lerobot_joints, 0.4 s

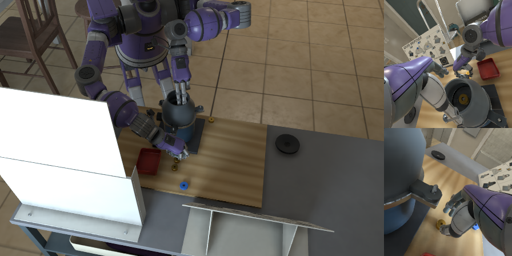R joints 108 30 -88 61 110 -54 -31, 633 -88 63, -11 9 -99, 57 82 1, 28, tips 15 25 124, 24 68 126, 6 68 125, -10 40 66. L joints 135 24 -87 107 74 -85 75, 502 -24 260, 0 0 -100, -99 17 0, 96, tips 15 11 123, 24 -104 125, 6 -105 125, -10 -40 66. Torso joints 423. Base. Camera 1389 -337 1148, -60 25 -76, 38 93 1
{"right_j1.pos": 108.3, "right_j2.pos": 29.9, "right_j3.pos": -88.4, "right_j4.pos": 61.2, "right_j5.pos": 110.4, "right_j6.pos": -54.1, "right_j7.pos": -30.7, "right_grip.pos": 29, "right_thumb_x.pos": 14.8, "right_thumb_y.pos": 24.9, "right_thumb_z.pos": 124.3, "right_index_x.pos": 23.7, "right_index_y.pos": 68.1, "right_index_z.pos": 125.7, "right_middle_x.pos": 5.9, "right_middle_y.pos": 67.7, "right_middle_z.pos": 124.8, "right_ring_x.pos": -9.9, "right_ring_y.pos": 40.0, "right_ring_z.pos": 66.0, "left_j1.pos": 135.1, "left_j2.pos": 23.8, "left_j3.pos": -86.8, "left_j4.pos": 107.2, "left_j5.pos": 73.7, "left_j6.pos": -84.9, "left_j7.pos": 74.8, "left_grip.pos": 100, "left_thumb_x.pos": 15.0, "left_thumb_y.pos": 11.1, "left_thumb_z.pos": 123.4, "left_index_x.pos": 24.0, "left_index_y.pos": -104.2, "left_index_z.pos": 124.9, "left_middle_x.pos": 6.4, "left_middle_y.pos": -104.9, "left_middle_z.pos": 125.4, "left_ring_x.pos": -9.8, "left_ring_y.pos": -39.8, "left_ring_z.pos": 65.7, "t1.pos": 422.9, "forward.pos": 0.0, "left.pos": 0.0, "turn_left.pos": 0.0}

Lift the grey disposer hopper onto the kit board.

{"right_j1.pos": 108.4, "right_j2.pos": 29.9, "right_j3.pos": -88.4, "right_j4.pos": 61.3, "right_j5.pos": 110.4, "right_j6.pos": -54.1, "right_j7.pos": -30.6, "right_grip.pos": 29, "right_thumb_x.pos": 15.0, "right_thumb_y.pos": 24.9, "right_thumb_z.pos": 124.3, "right_index_x.pos": 24.2, "right_index_y.pos": 68.7, "right_index_z.pos": 125.8, "right_middle_x.pos": 5.9, "right_middle_y.pos": 67.3, "right_middle_z.pos": 124.8, "right_ring_x.pos": -9.9, "right_ring_y.pos": 40.0, "right_ring_z.pos": 66.1, "left_j1.pos": 135.3, "left_j2.pos": 23.4, "left_j3.pos": -88.7, "left_j4.pos": 107.6, "left_j5.pos": 73.2, "left_j6.pos": -83.6, "left_j7.pos": 75.9, "left_grip.pos": 100, "left_thumb_x.pos": 15.1, "left_thumb_y.pos": 11.2, "left_thumb_z.pos": 123.5, "left_index_x.pos": 24.0, "left_index_y.pos": -104.8, "left_index_z.pos": 124.9, "left_middle_x.pos": 6.2, "left_middle_y.pos": -105.1, "left_middle_z.pos": 125.4, "left_ring_x.pos": -9.8, "left_ring_y.pos": -39.9, "left_ring_z.pos": 65.2, "t1.pos": 422.4, "forward.pos": 0.0, "left.pos": 0.0, "turn_left.pos": 0.0}
